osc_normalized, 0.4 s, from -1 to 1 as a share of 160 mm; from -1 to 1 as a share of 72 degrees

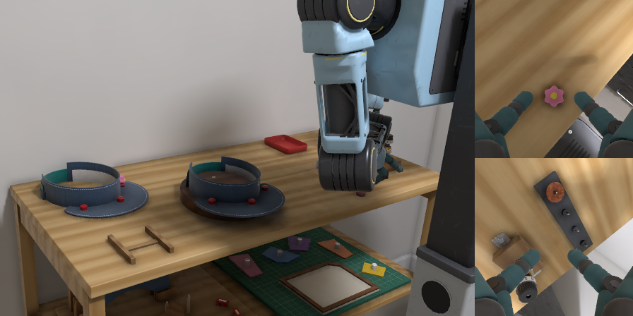R 491 -337 924, 36 -9 -93, 79 -49 36, 112, tips 19 -89 118, 19 88 118, -19 23 131, -19 -23 131. L 322 -181 860, 46 -49 -74, -73 -68 0, 112, tips 18 88 118, 19 -88 118, -19 -30 131, -19 30 131. Base. Camera -556 864 1365, 76 -56 -34, -57 -82 5

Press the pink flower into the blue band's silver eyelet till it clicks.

[0.001, 0.003, 0.000, 0.000, 0.000, 0.000, -1.00, 0.000, 0.000, 0.000, 0.000, 0.000, 0.000, 0.000, 0.000, 0.000, 0.000, 0.000, 0.000, -0.003, -0.001, -0.017, 0.000, 0.000, 0.000, -1.00, 0.000, 0.000, 0.000, 0.000, 0.000, 0.000, 0.000, 0.000, 0.000, 0.000, 0.000, 0.000, 0.000, 0.000, 0.000]
